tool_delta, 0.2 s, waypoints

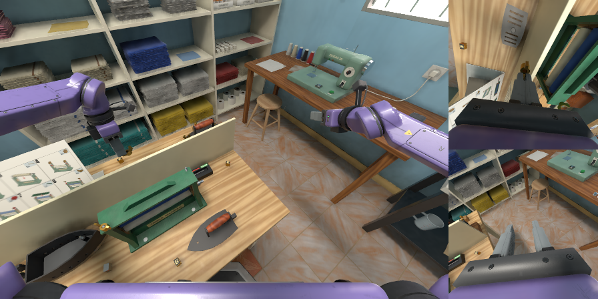R 349 379 477, -9 57 82, 99 0 11, 38. L -360 441 356, 1 98 -18, 68 -14 -72, 4. Base. Head 0 50. Camera 704, 0 77 64, 100 0 0

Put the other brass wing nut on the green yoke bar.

R500500500 L539546482506495492496 B500500500
